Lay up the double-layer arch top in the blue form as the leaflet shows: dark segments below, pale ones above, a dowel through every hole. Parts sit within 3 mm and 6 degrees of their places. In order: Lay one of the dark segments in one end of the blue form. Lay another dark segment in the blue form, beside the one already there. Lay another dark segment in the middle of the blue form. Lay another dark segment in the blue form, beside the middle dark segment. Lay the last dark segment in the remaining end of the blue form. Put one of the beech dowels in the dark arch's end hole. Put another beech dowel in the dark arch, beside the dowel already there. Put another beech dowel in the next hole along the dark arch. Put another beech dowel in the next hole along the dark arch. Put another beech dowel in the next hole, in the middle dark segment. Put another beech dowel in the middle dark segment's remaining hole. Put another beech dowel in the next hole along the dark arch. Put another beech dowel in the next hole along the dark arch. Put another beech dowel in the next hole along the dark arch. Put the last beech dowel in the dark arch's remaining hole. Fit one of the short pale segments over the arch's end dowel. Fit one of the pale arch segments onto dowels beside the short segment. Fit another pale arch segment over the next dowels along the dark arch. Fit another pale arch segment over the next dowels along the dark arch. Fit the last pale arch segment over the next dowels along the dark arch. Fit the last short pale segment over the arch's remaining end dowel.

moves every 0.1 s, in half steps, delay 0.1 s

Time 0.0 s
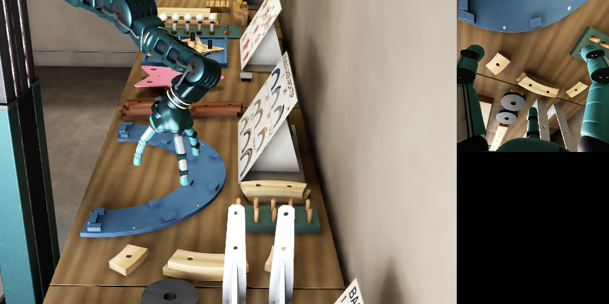C527 R471687596500600500599500485148t500416653i573542653m427542653e447610641

hold
R508508491496500496500t500506500i495497500m505497500
R520522475488500489500t500512500i490494500m510494500
R525534471485500486500i490494500m510494500e492570509
R518538478487500488500t500509500i491495500m509495500e490578510
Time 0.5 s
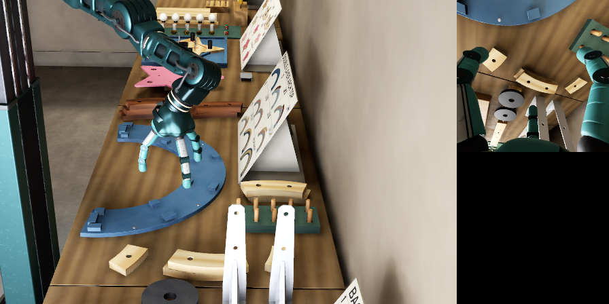C527 R475692592507599493599492485129t500427653i563536653m437536653e446617642

R511540488488500492500t500506500i491495500m509495500e488576516
R507538493488500492500t500505500i491495500m509495500e486570517
R504530496488498489500t500505500i491495500m509495500e480584525
R499514499484492488500t500507500i497498500m503498500
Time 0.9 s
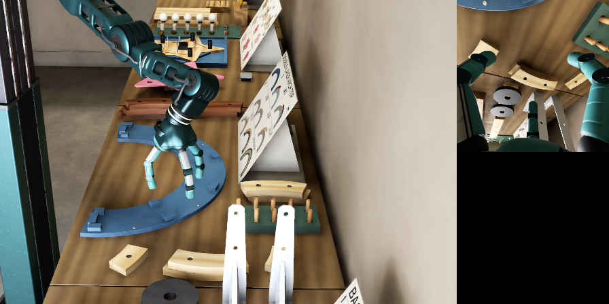C527 R476699590514598485598484487109t500434653i553530653m447530653e443633646

R493506502484490488500t500508500i497498500m503498500
R493502504483488486500t500501500i494497500m506497500
R494500503481488488500t500511500i479488498m521488498
R494500503481488488500t500501500i500500499m500500499
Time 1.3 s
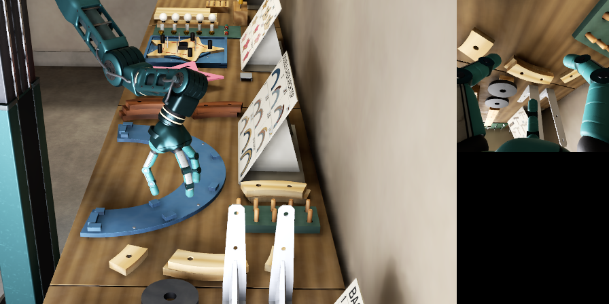C527 R475699591524594474597475498086t500443653i542524652m458524652e436651653

R491500513481490485500t500502500i505503500m495503500
R479502537480492481500
R469502559477492478500i505503500m495503500
R470500576477494475500
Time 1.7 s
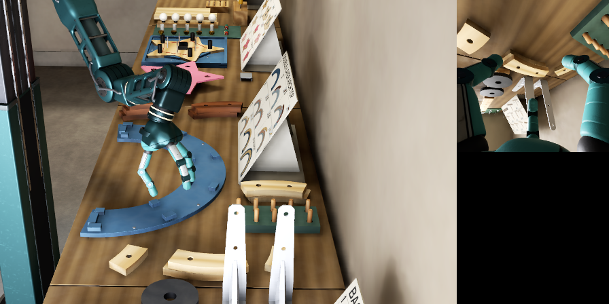C527 R472699597536586464593465507100t500442653i550529653m450529653e427667665

R481502600482502467500
R491502615491512454500
R497504623501522441500
R497502618515530434500
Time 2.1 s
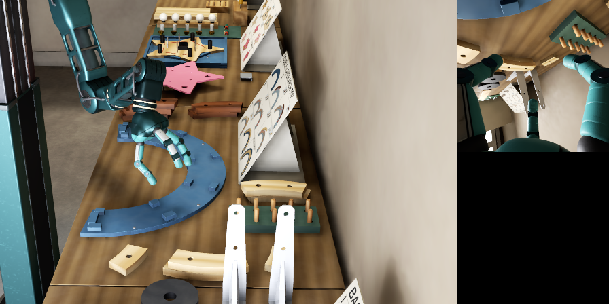C527 R469699619556568453579438505101t500442653i551529653m449529652e410682686

R495502608535538434500
R494500591549542439500
R495502578561542447500
R495502569568538454500
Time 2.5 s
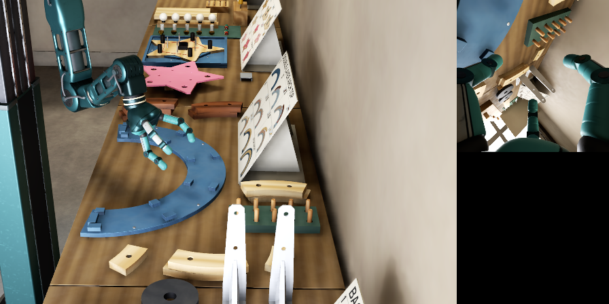C527 R469699639569555453542417464101t500442653i551529652m449529652e396686700

R494500565574538459500
R492500561577536465500
R491500563580536471500
R488500565581534478500
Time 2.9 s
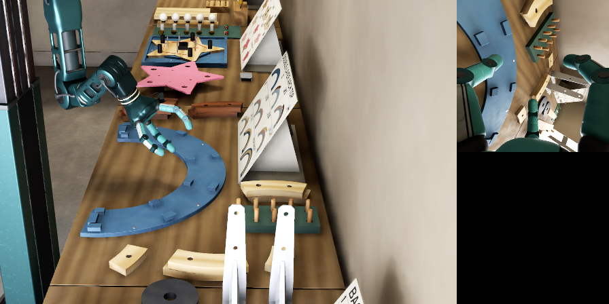C527 R467699653572559464506442419101t500442653i551529652m449529652e391686705

R487498573582532489500
R483498580581532499500
R478498591577530514500
R475500594569526526500
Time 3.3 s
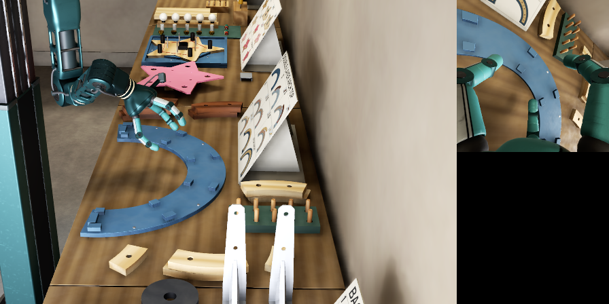C527 R463699670567573484483494402101t500442653i551529652m449529652e388686709

R476506587552522535500
R480514569538518536500
R486522544526514530500
R492524523518510522500
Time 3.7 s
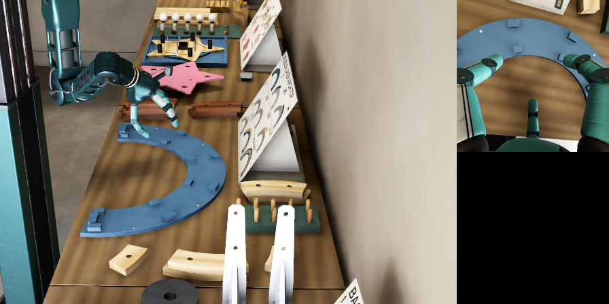C527 R458701685546589501468518407101t500442653i551529652m449529652e386686710

R497516509510506512500
hold
R500500500500500500500
hold
B500500499
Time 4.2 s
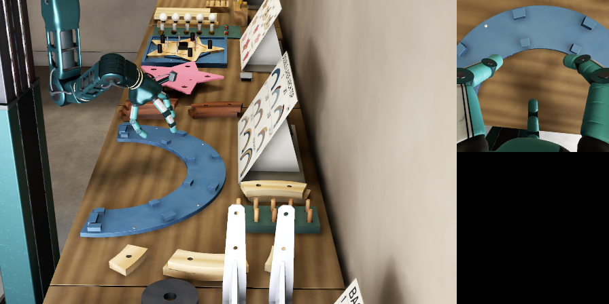C527 R458704686542591503464520409101t500442653i551529652m449529652e387686710

B498500492
B494500481
B489500468
B486501457
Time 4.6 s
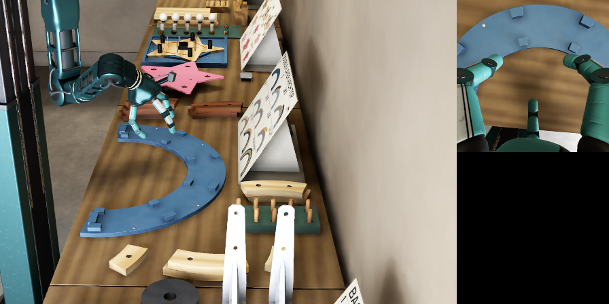C527 R456704684542591502461519410101t500442653i551529652m449529652e384686709

R496498499 B483501447
B480501438
B477501431
R500500500 B475502424
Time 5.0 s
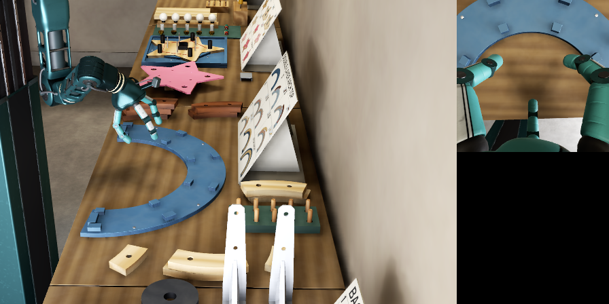C527 R441704670541591494445520419101t500442653i551529652m449529652e377686709

B474502420
B473502418
B473502419
B473502420
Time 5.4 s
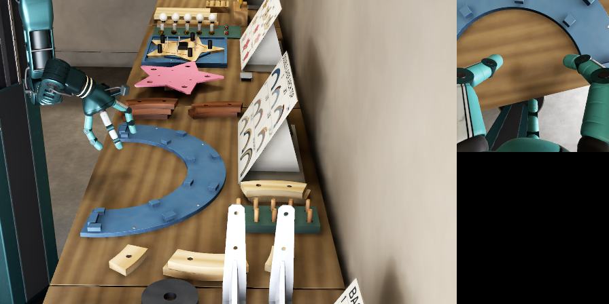C527 R420704658539591485428520434101t500442653i551529652m449529652e366686710

B475502424
B477502429
B479501435
B481501444
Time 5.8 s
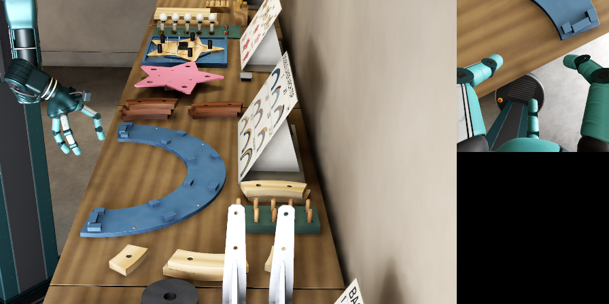C527 R401703652535591478417520448101t500442653i551529652m449529652e357686714

B484501453
B488501463
B492501476
R503502500 B496500488
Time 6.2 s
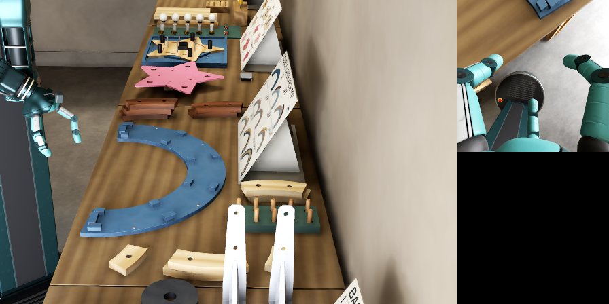C527 R387703650532591473411520459101t500442653i551529652m449529652e352686716

B504500495
R503500500 B516500496
B529500492
B542500486
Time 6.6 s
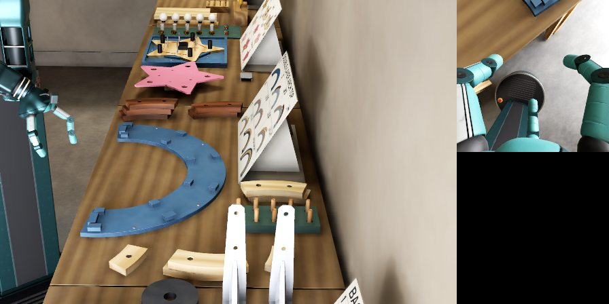C527 R388703648532591472410520460101t500442653i551529652m449529652e355686712

B553499482
B560499480
B565499480
B565499481
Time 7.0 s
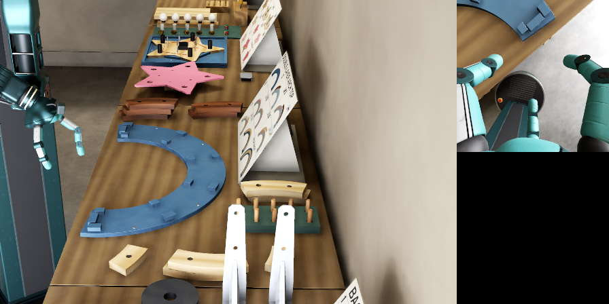C527 R397704626530591471408520465101t500442653i551529652m449529652e368686692

B562499481
B556499483
B547500486
B536500490
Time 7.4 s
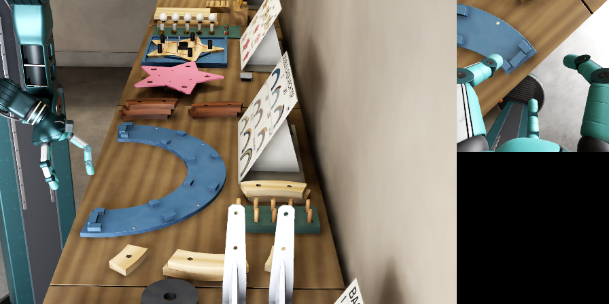C527 R408704601529591470407520470101t500442653i551529652m449529652e380686671

B522500494
hold
B502500506
B502500517
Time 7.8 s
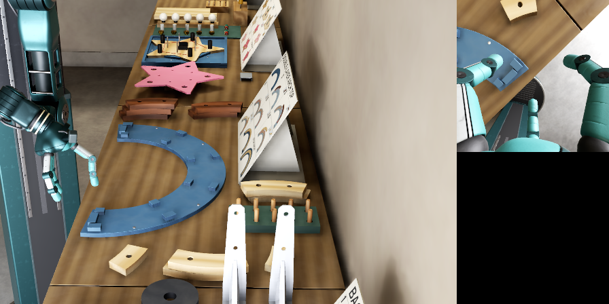C527 R409704596528591470406520471101t500442653i551529652m449529652e383686666

B504500528
R504502496 B506500537
B507500544
B509500552
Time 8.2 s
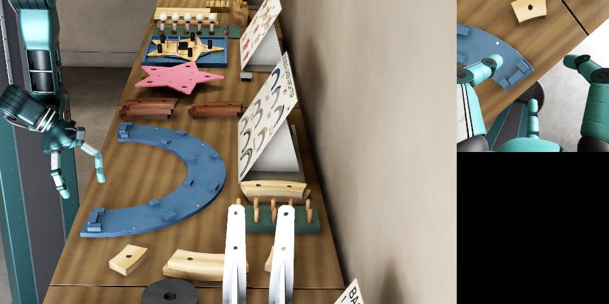C527 R417704598531591472409520464101t500442653i551529652m449529652e385686666

R500500503 B510501560
B511501567
R501500501 B512501572
B513501576
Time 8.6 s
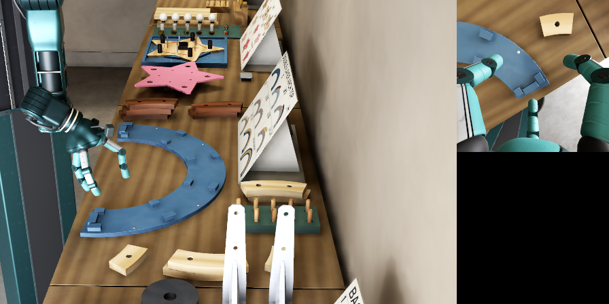C527 R432704604535591477417520448101t500442653i551529652m449529652e390686665

B514501580
B515501584
B515501585
B515501586
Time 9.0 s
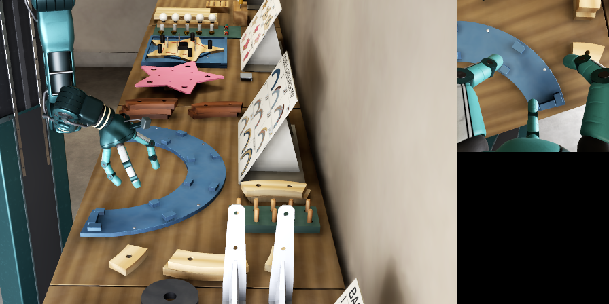C527 R454704616540591488433520428101t500442653i551529652m449529652e396686664

B514501585
B514501583
B514501580
B513501576
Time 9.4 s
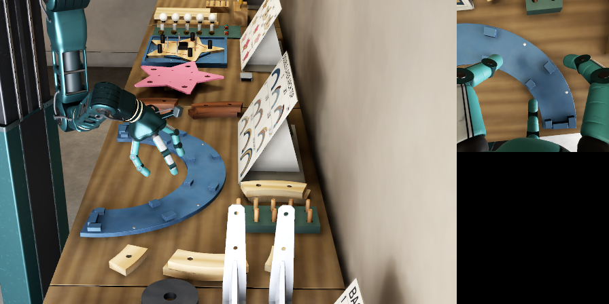C527 R470704633542591497452520414101t500442653i551529652m449529652e402686666

B512501571
B511501565
B510501558
B508501550
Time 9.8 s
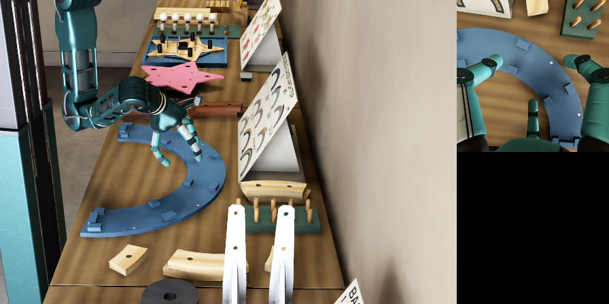C527 R479704647542591505468519407101t500442653i551529652m449529652e407686668

B507501542
B506501533
B504501523
B502500513
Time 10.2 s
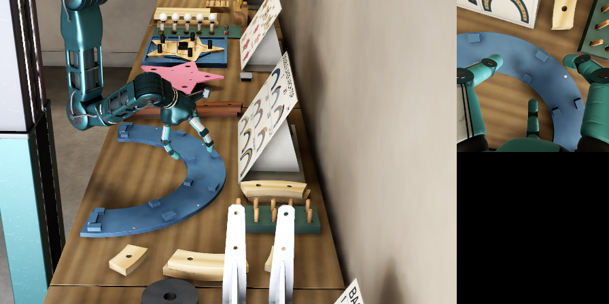C527 R483704657541591510479519404101t500442653i551529652m449529652e409686669

R500500497
hold
hold
hold
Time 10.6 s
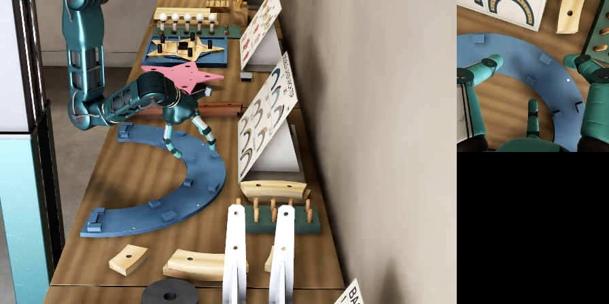C527 R484704658541591510480520404101t500442653i551529652m449529652e409686669

hold
R492502523496494502500
R483506547494486503500t500509500i489494500m511494500
R474508574490478505500t500502499i498499500m502499500
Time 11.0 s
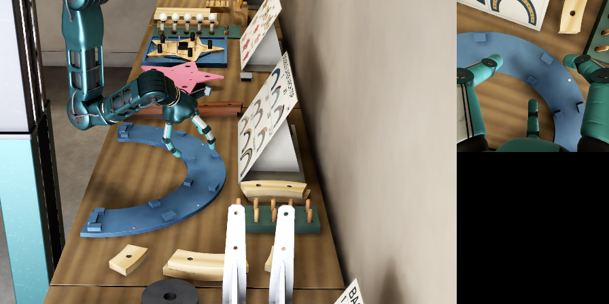C527 R481705664539592510486516402092t500445653i547527653m453527653e407686670

R469510592487474505500t500509499i490494499m510494499
R462512607486470506500t500498500i503502500m497502500
R459512617486466509500
R457512622486464509500t500496500
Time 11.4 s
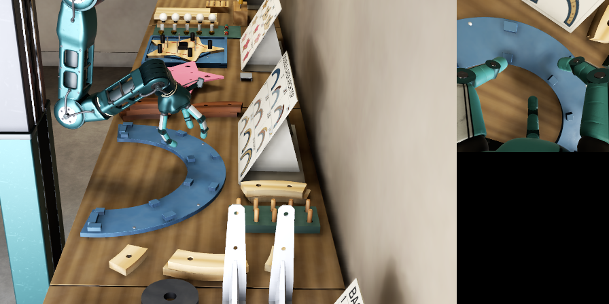C527 R475707683533594507504506400090t500446653i546526653m454527653e399685667

R459512623488462507500i502501500m498501500
R459510623489462509500
R459510626490462510500
R459510626490462510500
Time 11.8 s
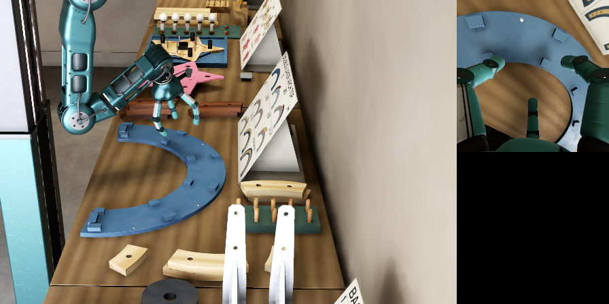C527 R466709709526597506530498405094t500445652i548528653m452528653e406686661

R459508626490462510500
R457506624492462512500
R457506624492462512500
R459506623492462512500
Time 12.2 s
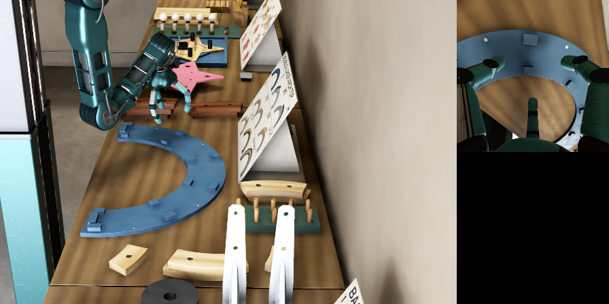C527 R456711737517599503557493418094t500445652i548528653m452528653e420686673

R459504626493462513500
R459504626493462513500
R460502624495462511500
R460502622496462513500
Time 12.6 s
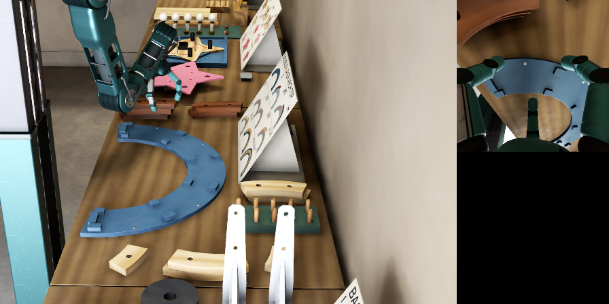C527 R448712759509600501575493434094t500445652i548528653m452528653e429680694

R463500616498464511500
R466504600499468510500
R473510582500474508500
R483522553500482508500
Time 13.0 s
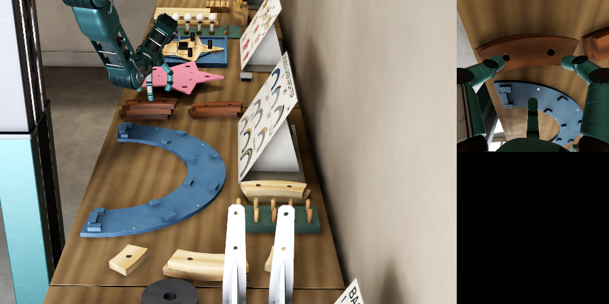C527 R441714780503600500588497453094t500445652i548528653m452528653e432670712

R492528529500488506500
R499520510
hold
R501500499
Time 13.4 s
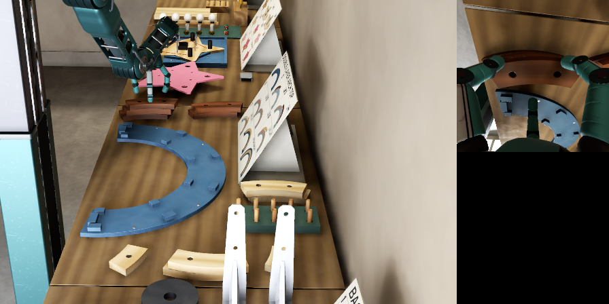C527 R440717784500600499591500458094t500445652i548528653m452528653e433668716

hold
R500502500t500503500i498499500m502499500
R503516506500498500500t500509500i493496500m507496500
R506530508501496501500t500512500i490494500m510494500
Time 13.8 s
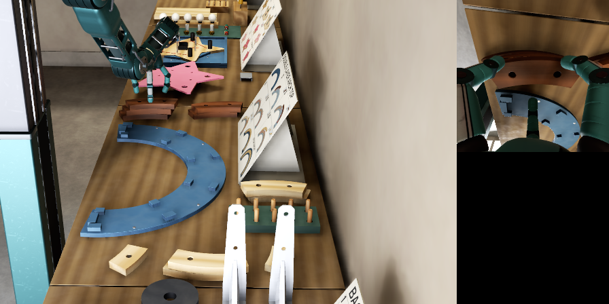C527 R440720785500600500591500458085t500450652i544526653m456526653e433667716

R504532507t500512500i490494500m510494500
R503528503t500511500i490494500m510494500
R500520500t500503499i496498499m504498499
R500514500t500505499i493496498m508495498
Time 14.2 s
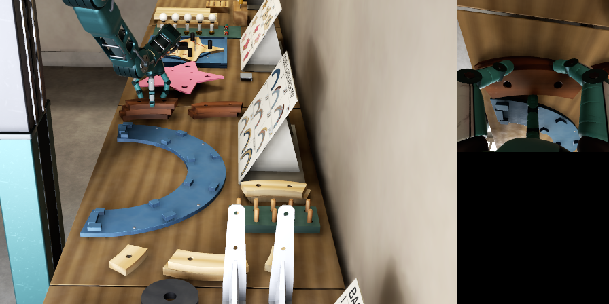C527 R441724785499600500591501459067t500460652i536521653m463522653e434667716

Rt500507498i490495497m512493497
R500504500
hold
Ri493496499
Rm511493498
hold
R500500497
R501486490500504500500
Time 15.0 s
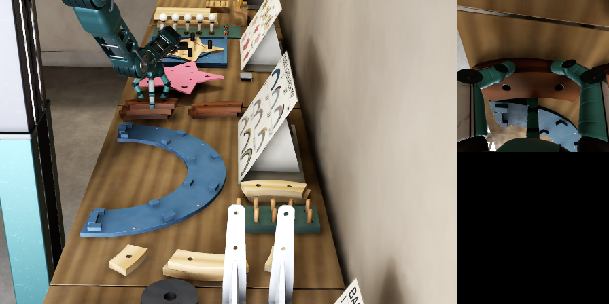C527 R441725785500600500591500459064t500461652i534519652m463521652e433667716

R502472480500508500500
R506472453501514499500i493497498m513492497
R509484423500520500500
R511494398500528500500i493497498m512492497
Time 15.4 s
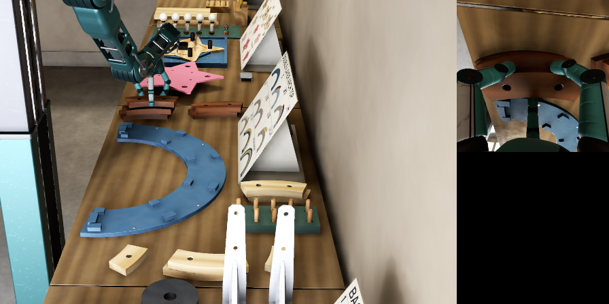C527 R441721779500600501588500453064t500461652i533519652m463522652e432673707

R513496386500532500500i493498499m512492497
R513500386500530500500i493498499m512492497
R512502393499528501500i493498499m512492497
R510508411497526500500i493498498m512492497
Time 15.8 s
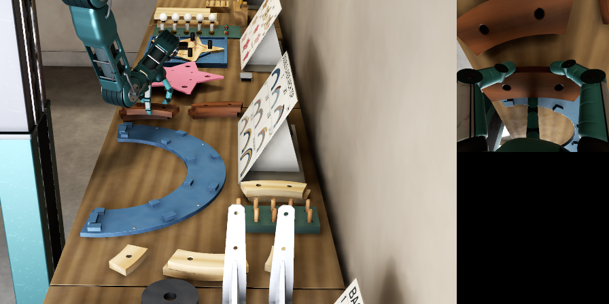C527 R444720756500600502576501435064t500462652i533519652m463522652e426683686

R509516429497522500500i493498498m512492497
R506528456499514499500i492498498m512492497
R504532479500508500500i493499499m512492497
R501522493i493499499m512492497
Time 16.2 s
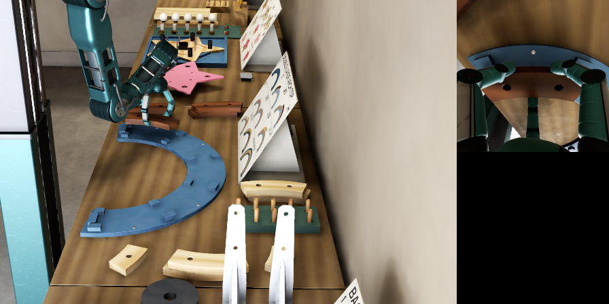C527 R445725743500600501566501425063t500462652i533519652m463522652e422685677

Ri493499499m512492497
R499500501499500499500i493499499m512492497
Ri493499499m512492497
Ri493499499m512491497
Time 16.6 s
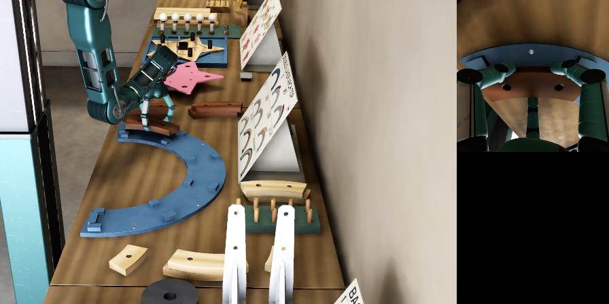C527 R445726743500600501566500425064t500462652i533519652m463522652e421685676

Ri493499499m512491497
R501504501499502501500i493500499m512491497
R501508501i493500499m512491497
R500512500i493500499m512491497
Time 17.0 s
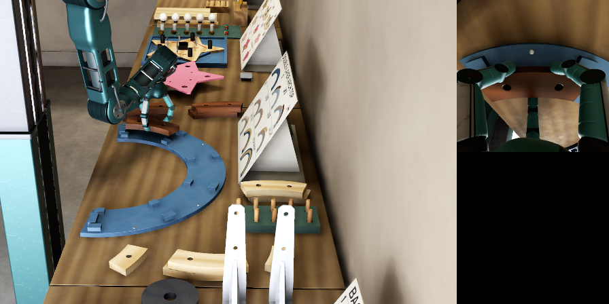C527 R445727743500600500565500424064t500462652i533519652m463522652e421685677

R499512499499500501500i493500499m512491497
R499512499i493500499m512491497
R500510500i493500499m512491497
R497510500i493500499m512491497
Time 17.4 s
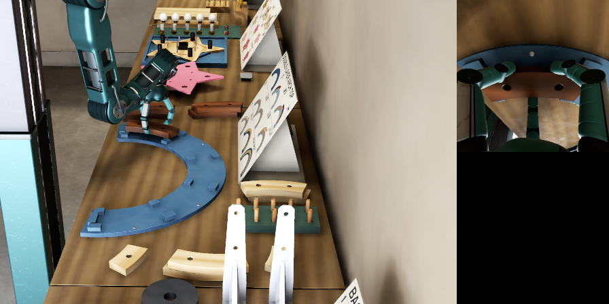C527 R445730743499600499565500424064t500462652i533519652m463522652e421685676

R497510500i493501499m512491497
R499510501i493501499m512491497
R500506500t499504499i493501499m512491497
Ri493501499m512491497
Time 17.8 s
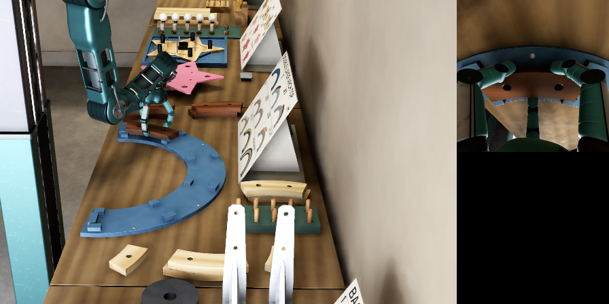C527 R445732743499600499565500424064t500461652i533519652m463522652e421685676

Ri493501499m512491497
Ri493501499m512491497
Rt500503499i495501499m508494498
R500502500t500501500i499500500m503498500
Rt500499500i501500500m499500500
Rt500498500i501501500m499501500
R500500500t500498500i502501500m499501500
R500496500t500497500i503501500m498501500
R500486500t500493500i507504500m495503500
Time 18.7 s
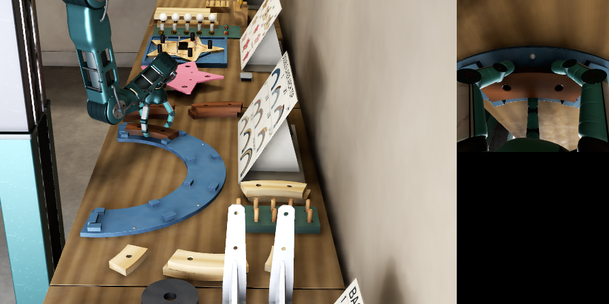C527 R445731743499600499565500424069t500459652i535520652m460523653e421685676

R500468500t500488501i512507501m490506500
R499452504500498500500t500488501m492505500
R494442530500488500500m496503500
R491444560500478500500t500496500
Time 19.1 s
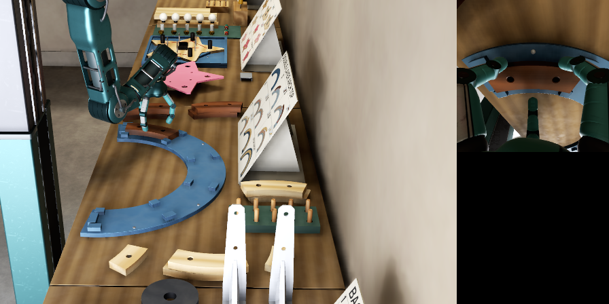C527 R444721747499600500569500428093t500446653i547527653m452528653e423685679

R485462595500470500500
R480484615500468500500
R479496622500468500500
R480498615501470499500
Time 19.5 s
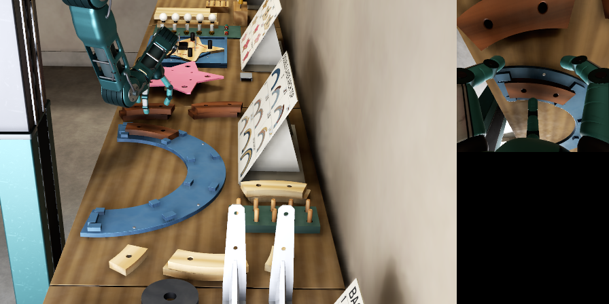C527 R440718770500600499584499445094t500445653i547527653m452528653e429678699

R481502600503472500500
R486508580503478500500
R493518551503484500500
R498526526501490501500
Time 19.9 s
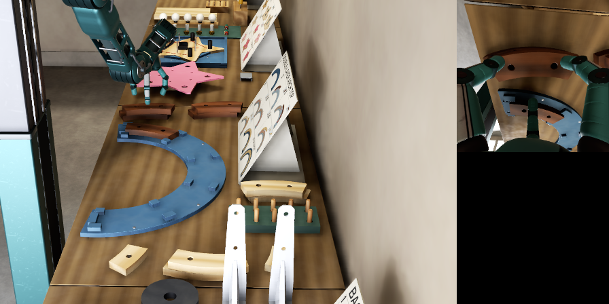C527 R438720784500600499590499457094t500445653i547527653m452528653e432668715

R497520509
hold
hold
hold
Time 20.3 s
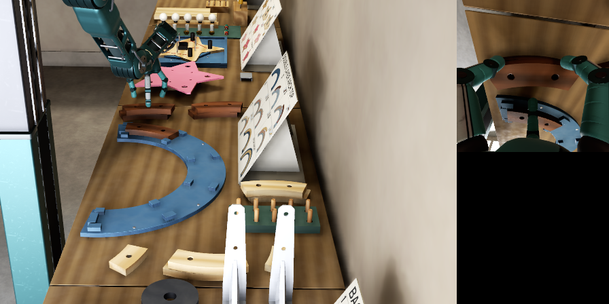C527 R438722785500600500591500459094t500445653i547527653m452528653e432668716

R501516499501500499500t500503500i498499500m503498500
R501530499t500509500i493496500m508496500
R500534497t500512500i490494500m510494500
R501528499t500512500i490494500m510494500
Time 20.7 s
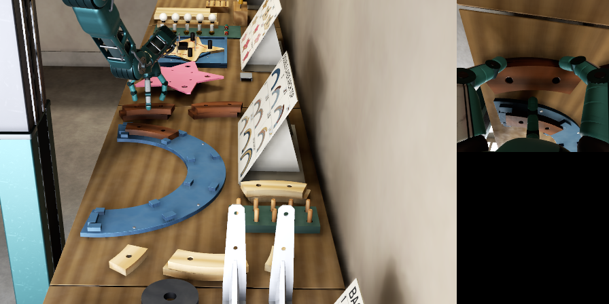C527 R438727785500600500591500459080t500452653i542524653m458524653e432668715

R500522500t500507500
R500514500t500504499i495497499m506497499
R500506500t500506499i492495498m509495498
Rt500508498i489494497m512493497
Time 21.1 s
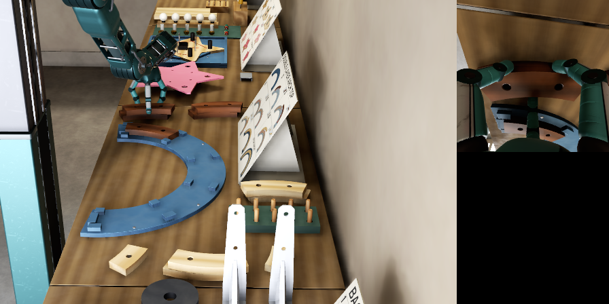C527 R438730785500600500591500459064t500460652i534520652m463521652e432668715

hold
Rm512493497
Ri493496498
hold
R501498499500502500500m511493498
R501480496500504500500
R507462490500510500500
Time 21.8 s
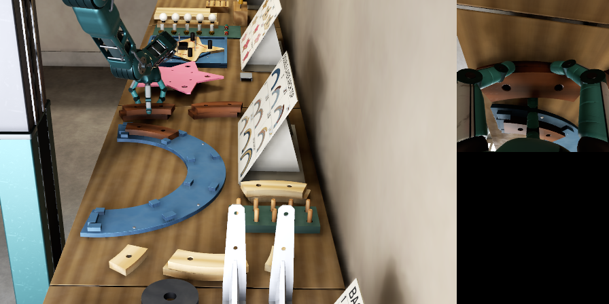C527 R438728784500600500590500457064t500461652i533519652m463522652e432668715

R522458468500520500500i493497498m512492497
R538466439500530500500
R551480413500536500500i493498499
R561490403500540500500i493498499
